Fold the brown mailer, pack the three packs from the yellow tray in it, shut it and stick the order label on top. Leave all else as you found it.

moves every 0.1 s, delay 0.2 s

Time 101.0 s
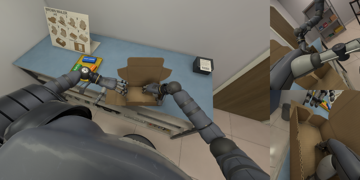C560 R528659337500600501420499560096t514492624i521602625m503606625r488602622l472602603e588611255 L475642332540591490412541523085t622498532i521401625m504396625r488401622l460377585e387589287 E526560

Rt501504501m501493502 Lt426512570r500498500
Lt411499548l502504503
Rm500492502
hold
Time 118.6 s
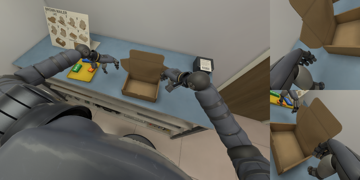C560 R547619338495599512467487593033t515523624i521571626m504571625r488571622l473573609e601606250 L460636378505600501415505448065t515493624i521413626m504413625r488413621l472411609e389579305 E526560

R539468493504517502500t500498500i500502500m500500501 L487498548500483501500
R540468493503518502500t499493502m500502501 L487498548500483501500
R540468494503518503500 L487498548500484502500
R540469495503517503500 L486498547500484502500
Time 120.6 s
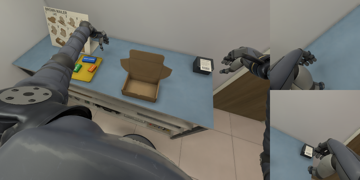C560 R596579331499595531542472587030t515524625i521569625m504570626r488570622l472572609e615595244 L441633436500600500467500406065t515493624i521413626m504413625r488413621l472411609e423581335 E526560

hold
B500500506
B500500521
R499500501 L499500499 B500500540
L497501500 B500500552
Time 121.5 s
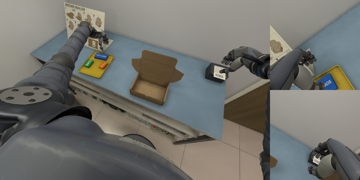C560 R595578331499595531541472587030t515524625i521569625m504570626r488570622l472572609e616595244 L441634435500600500467500406065t515493624i521413626m504413625r488413621l472411609e423581334 E526560

R503501498 L505499500
hold
hold
hold
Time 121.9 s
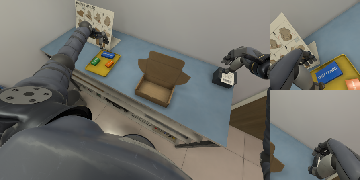C560 R595578331500595531542472587030t515524625i521569625m504570626r488570622l472572609e615595245 L441633436500600500467500406065t515493624i521413626m504413625r488413621l472411609e423581335 E526560

hold
hold
hold
R500502500 L500502500
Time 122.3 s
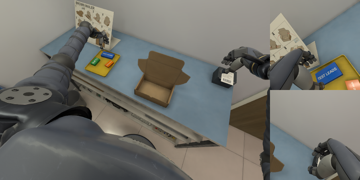C560 R595578331499595531542472587030t515524625i521569625m504570626r488570622l472572609e616595244 L441634436500600500467500406065t515493624i521413626m504413625r488413621l472411609e423581335 E526560

R500509500e500509500 L500509500e500509500
R500517500e500518500 L500517500e500518500
R500523500e500523500 L500523500e500523500
R500524500e500523499 L500524500e501522500
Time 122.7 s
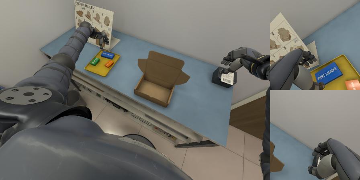C560 R595579331499595531542472587030t515524625i521569625m504570626r488570622l472572609e615595244 L441634436500600500467500406065t515493624i521413626m504413625r488413621l472411609e423581335 E526560

R500522500e500521499 L500522500e500521500
R500515500e501518502 L500516500e499519500
R500507500e501510503 L500507500e499511500
hold
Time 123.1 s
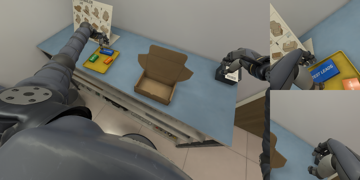C560 R595580331499595531542472587030t515524625i521569625m504570626r488570622l472572609e615595244 L441635436500600500467500406065t515493624i521413626m504413625r488413621l472411609e423581335 E526560

hold
hold
R500501499
L500502500
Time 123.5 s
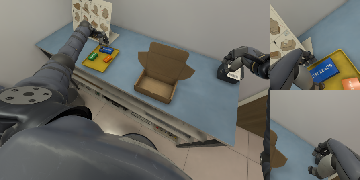C560 R595578331499595531542472587030t515524625i521569625m504570626r488570622l472572609e616595245 L441633436500600500467500406065t515493624i521413626m504413625r488413621l472411609e423581335 E526560

L499508501
L499516501
L499518501
L499515500
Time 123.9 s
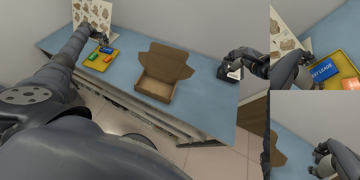C560 R595579331499595531542472587030t515524625i521569625m504570626r488570622l472572609e615595244 L441635436500600500467500406065t515493624i521413626m504413625r488413621l472411609e424581335 E526560

L499511498
L498509495
L497505493
L496502492
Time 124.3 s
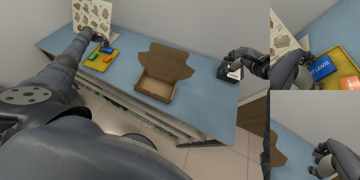C560 R595579331499595531542472587030t515524625i521569625m504570626r488570622l472572609e615595244 L441641436500600500467500406065t515493624i521413626m504413625r488413621l472411609e426583335 E526560

L497501492
L497500492
L499501496
L501502501
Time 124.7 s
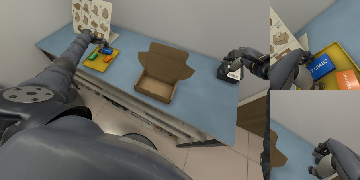C560 R595579331499595531542472587030t515524625i521569625m504570626r488570622l472572609e616595244 L439643433500600500467500406065t515493624i521413626m504413625r488413621l472411609e423585332 E526560

L502502503
hold
hold
hold
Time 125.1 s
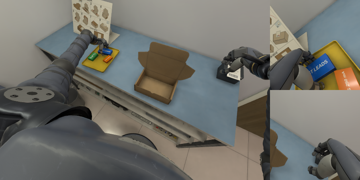C560 R595579331499595531542472587030t515524625i521569625m504570626r488570622l472572609e616595244 L439643432500600500467500406065t515493624i521413626m504413625r488413621l472411609e422585332 E526560

hold
Lt500495500i500502500m500503500r500504500l501503500
Lt500494500i500504500m500505500r500505500l501504500
Lt500494500m500505500r500505500l500504500
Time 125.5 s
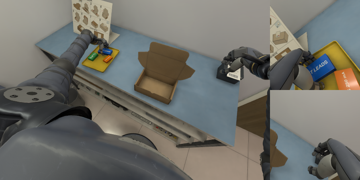C560 R595578331499595531542472587030t515524625i521569625m504570626r488570622l472572609e616595244 L439643433500600500467500406065t515493624i521413626m504413625r488413621l472411609e423585332 E526560

Lt500495500i500504500m500505500r500505500l500504500
Lt500496500i500504500m500505500r500505500l500504500
Lt500496500i500504500m500505500r500505500l500504500
Lt500501500i500504500m500499500r499500500l500504500
